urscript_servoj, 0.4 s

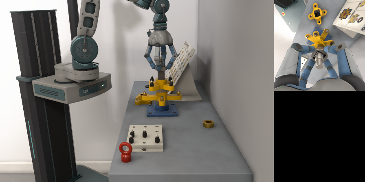R joints 14 -63 6 111 0 63 31, 438 214 223, 0 0 -100, 95 32 0, 48, tips 0 -32 157, 33 0 158, 0 35 157, -34 0 157. Torso joints 574. Base. Camera 1111 -841 482, -59 76 -29, 80 60 -4
servoj([0.2452, -1.1047, 0.1010, 1.9439, -0.0066, 1.0941, 0.5383])
rq_move(179)
set_thumb([0.000, -0.032, 0.157])
set_index([0.033, 0.000, 0.158])
set_middle([0.000, 0.035, 0.157])
set_ring([-0.034, 0.000, 0.157])
set_torso([0.574])
set_base([0.000, 0.000, 0.0000])

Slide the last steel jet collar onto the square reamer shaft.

servoj([0.2506, -1.1135, 0.1560, 2.0074, -0.0053, 0.9743, 0.5399])
rq_move(202)
set_thumb([0.000, -0.017, 0.151])
set_index([0.010, 0.003, 0.148])
set_middle([-0.002, 0.011, 0.147])
set_ring([-0.011, 0.003, 0.147])
set_base([0.000, 0.000, -0.0003])
